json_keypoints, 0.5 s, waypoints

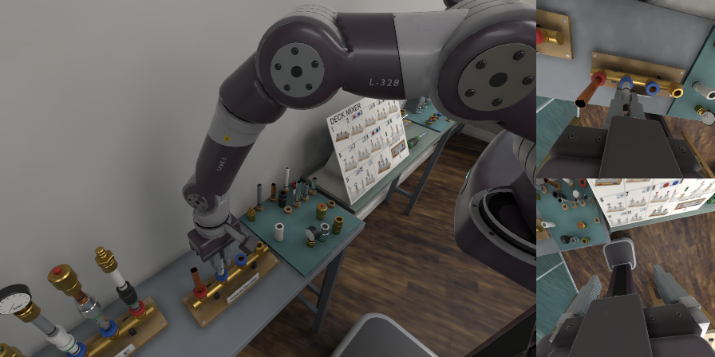R 327 -124 383, 0 0 -100, 0 -100 0, 94. L 448 415 127, 0 0 -100, 0 -100 0, 14. Base. Camera 124 585 677, 54 -53 -65, -69 -72 1
{"right": {"points": [327.5, -123.9, 502.8, 327.2, -67.1, 382.8, 327.2, -181.1, 382.9]}, "left": {"points": [448.0, 415.1, 247.5, 447.8, 397.8, 127.5, 447.7, 431.8, 127.4]}, "base": [0.0, 0.0, 0.000]}

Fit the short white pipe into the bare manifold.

{"right": {"points": [326.9, -124.5, 502.8, 326.8, -67.6, 382.8, 326.8, -181.6, 382.9]}, "left": {"points": [447.4, 414.1, 240.1, 447.3, 403.9, 120.1, 447.2, 424.0, 120.1]}, "base": [0.1, 0.0, 0.000]}
